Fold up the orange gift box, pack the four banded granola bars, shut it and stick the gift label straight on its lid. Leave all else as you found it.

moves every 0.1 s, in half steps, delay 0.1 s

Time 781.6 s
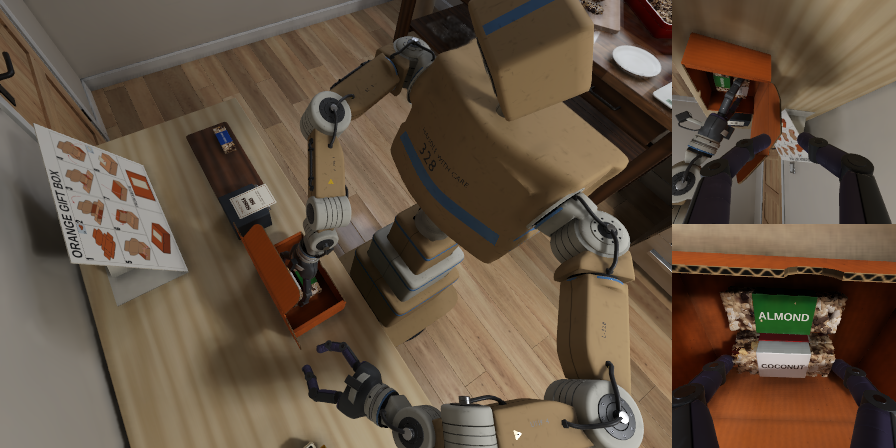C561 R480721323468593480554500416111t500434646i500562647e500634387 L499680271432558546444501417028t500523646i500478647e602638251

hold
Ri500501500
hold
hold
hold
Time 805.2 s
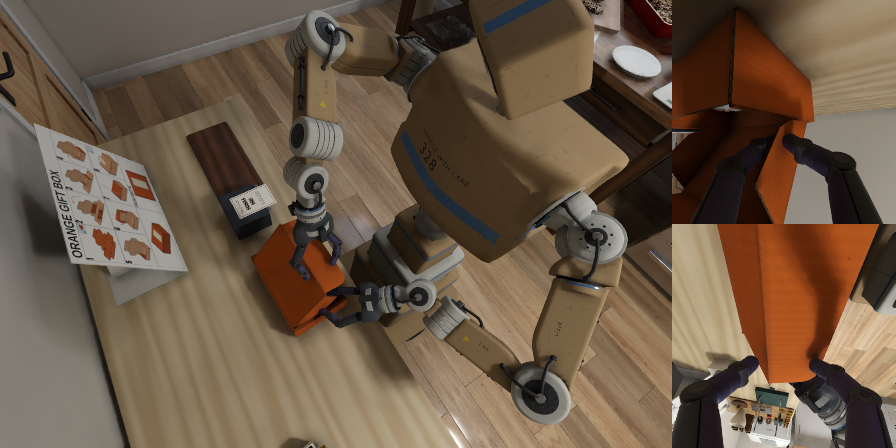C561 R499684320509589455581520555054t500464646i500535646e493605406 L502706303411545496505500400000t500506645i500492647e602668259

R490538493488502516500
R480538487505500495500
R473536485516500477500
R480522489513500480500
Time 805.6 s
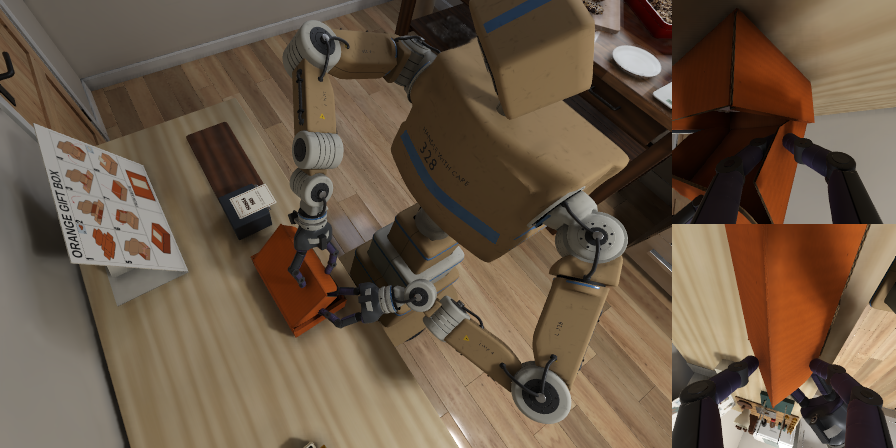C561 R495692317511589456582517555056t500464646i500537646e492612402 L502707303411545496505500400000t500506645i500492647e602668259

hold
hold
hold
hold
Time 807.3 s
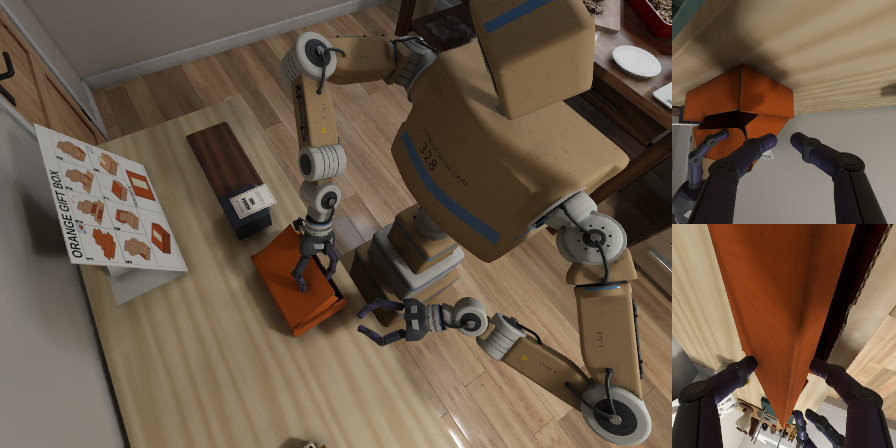C561 R498702319495584446577537551056t500463646i500535646e490615404 L527702294409541503498503400013t500515646i500485647e631659252

R507524510501500498500
R507518509510502485500t500502500 L499498502500500500500
R504512507515502479500t500504500i500491499
R502508506515500479500t500505500i500489498
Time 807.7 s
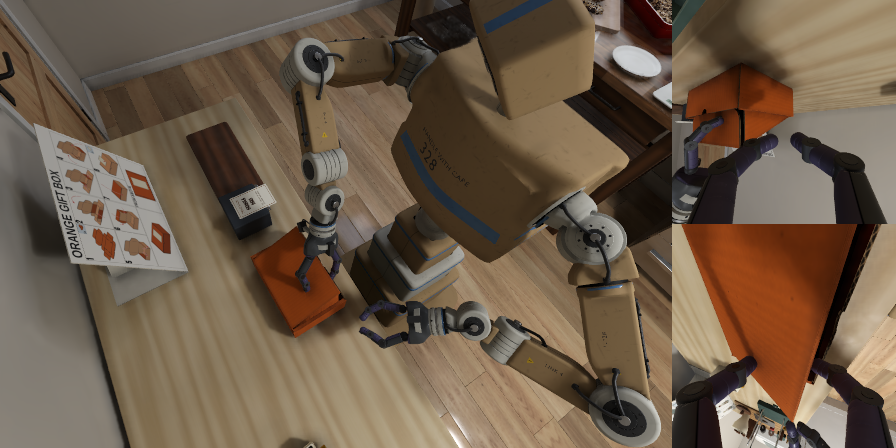C561 R499706320501586450580529552058t500463645i500537647e489618403 L527702294409541503498503400012t500515646i500486646e631659252

R502504506511500487500
hold
Rt500505500i500491499
R499502504501500498500
hold
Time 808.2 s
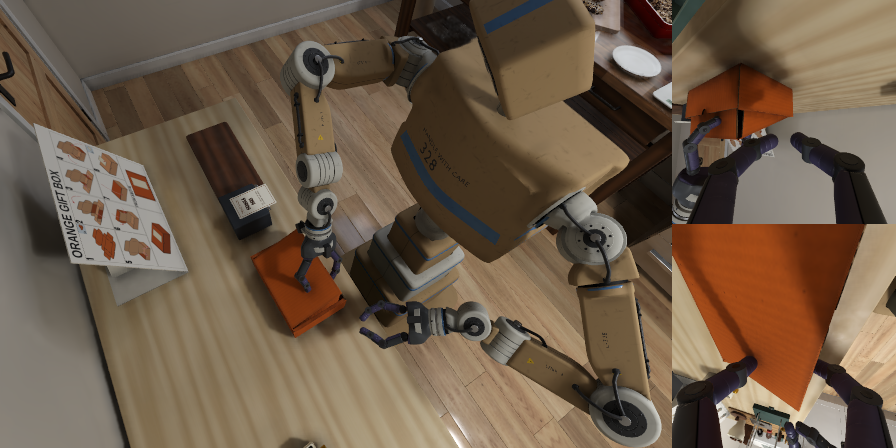C561 R500706320506588453581523553056t500463646i500536646e489618403 L527702294409541503498503400012t500515646i500486646e631659252

hold
hold
L499498504
hold
hold
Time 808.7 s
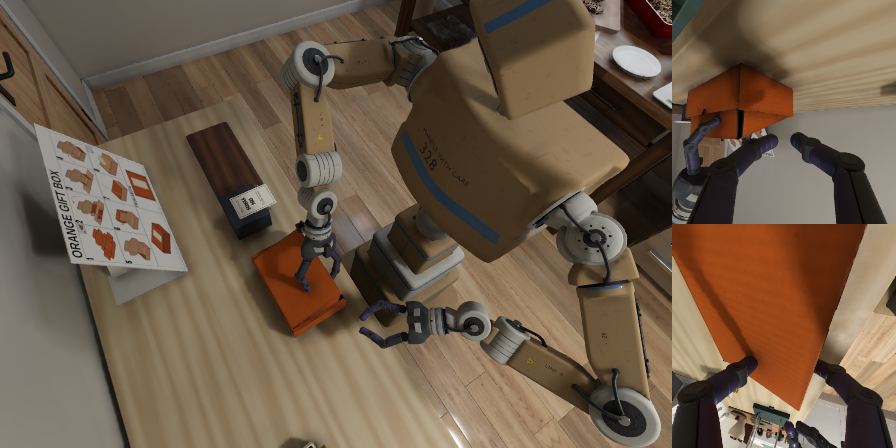C561 R500706320506588453581523553056t500463646i500536647e489618403 L527702294409541503498503400013t500515646i500486646e631659252

hold
R502502506509500487500t500503500i500495500
R504504507516498477500t500499500i500499500
R507504509521498471500t500498500i500502500
R509504508521500471500t500497500i500504500
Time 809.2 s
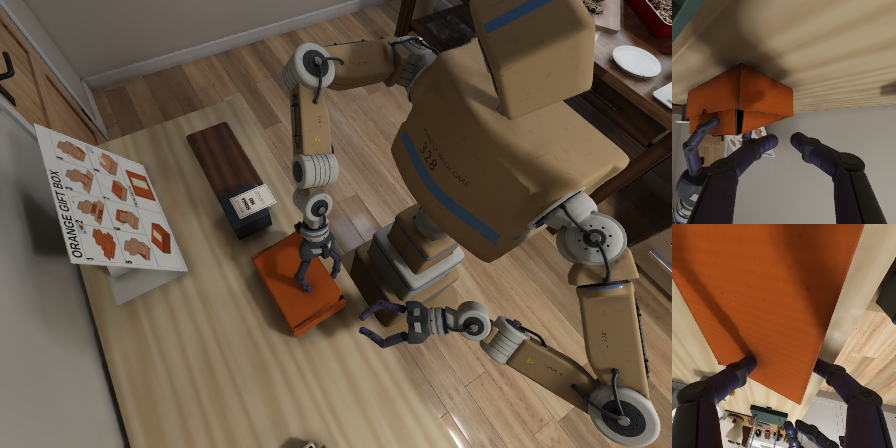C561 R500707321515590459583512555058t500461646i500536647e490620401 L527702294409541503498503400013t500515646i500486646e631659252

R506506507519500472500
R504508505519500472500
R501510504519500472500
R501510504518500474500t500502500
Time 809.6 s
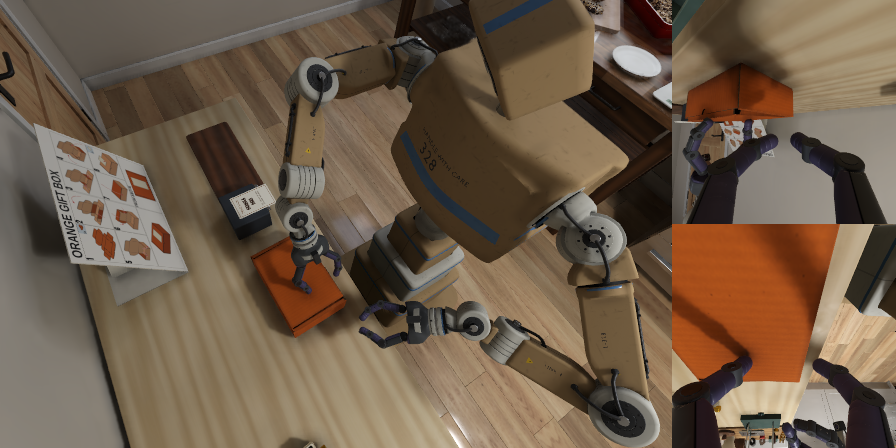C561 R501708321533590471582488555066t500457646i500540647e494625394 L527702294409541503498503400013t500515646i500486646e631659252

R501506504512500482500t500502500
R506508507
Rt500501501
hold
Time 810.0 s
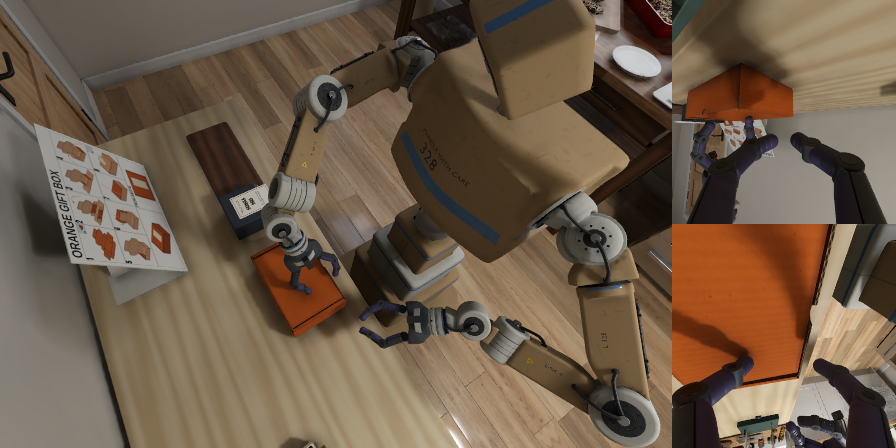C561 R500708321540588475581479554064t500459645i500540647e496627391 L527702294409541503498503400013t500515646i500486646e631659252

hold
R505470519496490507500t500507501i500494500 L488492508510500491500t500495500i500504501
R504434534486482523500t500512501i500488500 L474488512521498479500t500495498i500505498
R486424554476478532500t500512500i500488500 L470484511524496474500t500497500i500503500
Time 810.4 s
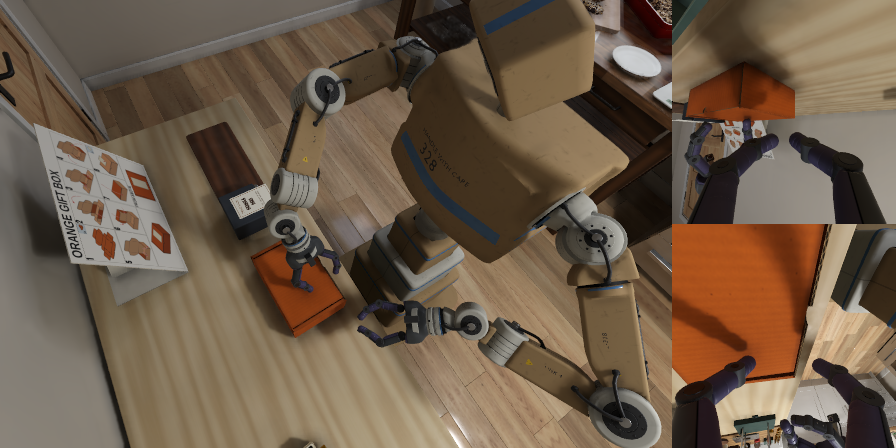C561 R501702323534590473579489560053t500466646i500535647e493620397 L524701295412547506499511401006t500511646i500489646e627656251

R473446572474478534500t500512500i500488500e463428598 L472484510524496474500t500495498i500507497
R464470585476478534500t500511500i500487500 L474486510524496474500t500501501i500499501
R458484593478478533500t500504499i500493498 L473486506523496473500t500496498i500506497
R455492596478478533500t500504500i500495500 L471488506523496473500t500501501i500498501e436448502
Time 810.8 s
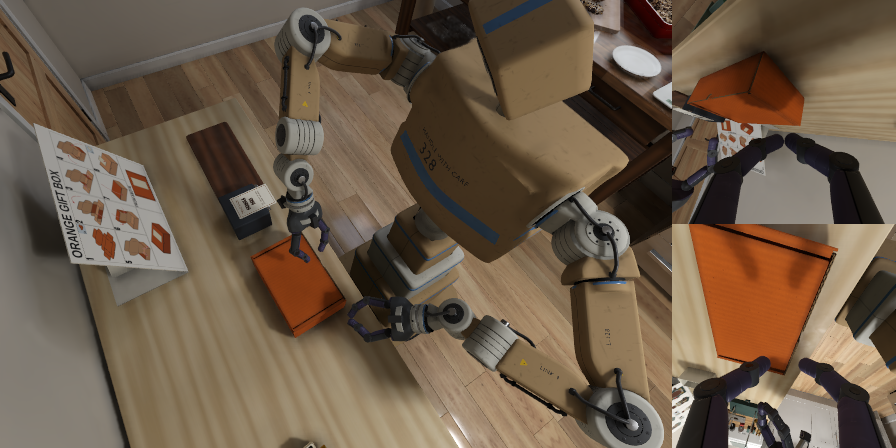C561 R492695340515590460567521571025t500479646i500521647e485608420 L518699296421560513505527404000t500509645i500492645e614645249

R457494596476478534500t500505499i500493498e476502619 L471488508523496473500t500501501
R457494596476480534500t500511497i500486495e479524631 L471486508523496473500t500502501i500497502
R455494598476480534500t500502499i500497499e487546643 L471486508524496474500
R455494596478478533500t500497501i500504502e501556643 L471488508524496474500
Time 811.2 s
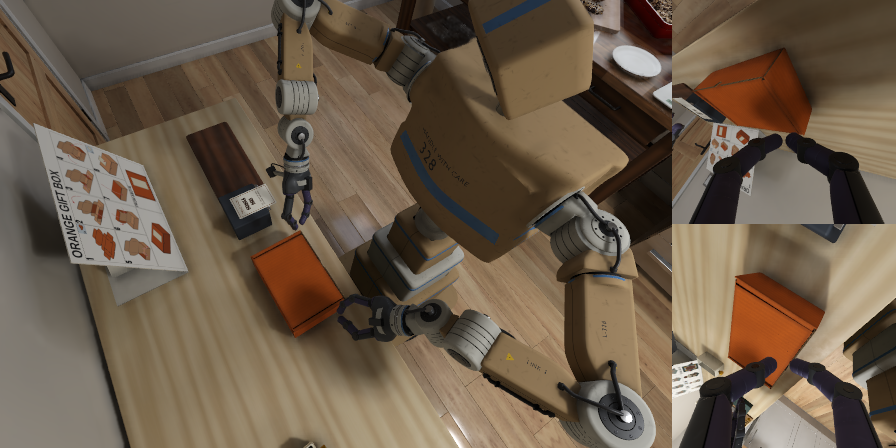C561 R482693360500584445547549574008t500486644i500511643e481612450 L512697298434571523514542410003t500510646i500490646e603637251

R454496594478480533500t500495502e519568646 L473486508524496474500
R454502594477480536500e538578641 L473486508522496475500
R457510591475480536500e557584634 L471488508523496477500
R467522580469490530500 L471488506523496477500
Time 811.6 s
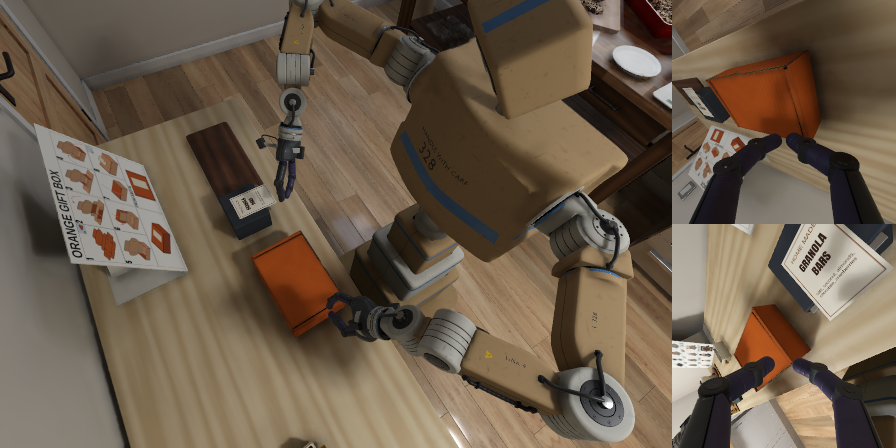C561 R472694380489571430520570568019t500482646i500517646e490628481 L505695300447578534526553419004t500510646i500490646e593633255

R472532570463504523500 L472488504524496476500
R480540560460514520500 L473488506524496476500
R484546552457520516500 L476488505523498477500
R485552550454524515500e512534505 L486492502513498486500
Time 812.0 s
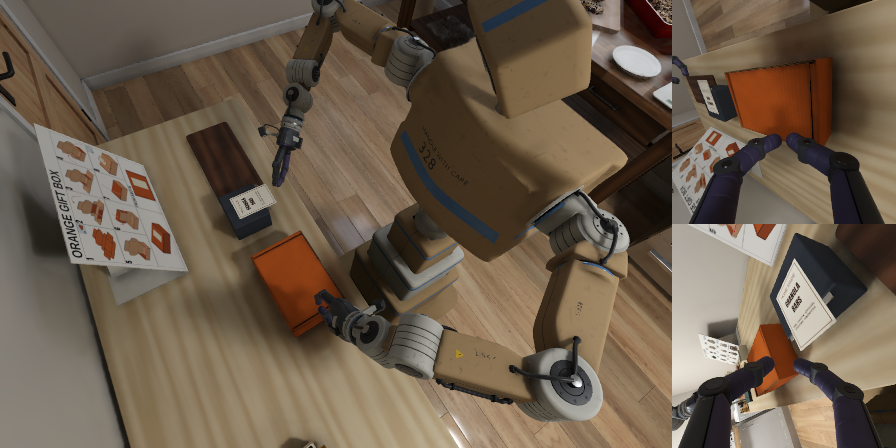C561 R466702393474546415513589544019t500481646i500518646e503640497 L500693301460579547538561430004t500510646i500490646e583631261

R489554549458522514500e484546480
R499534532474514510500
hold
hold
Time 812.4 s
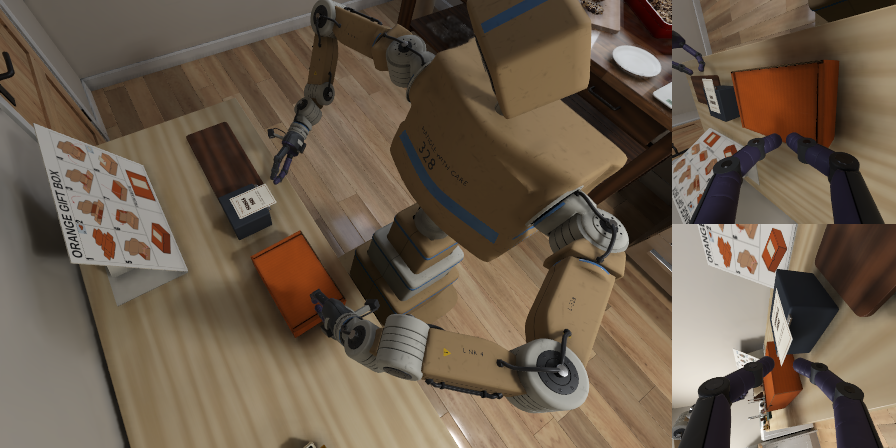C561 R464709400462527411510596525019t500481646i500518646e502646494 L499692302462579548540561432004t500510646i500490646e581631262

hold
hold
hold
R503498497 L504498499
R505498495 L505498496
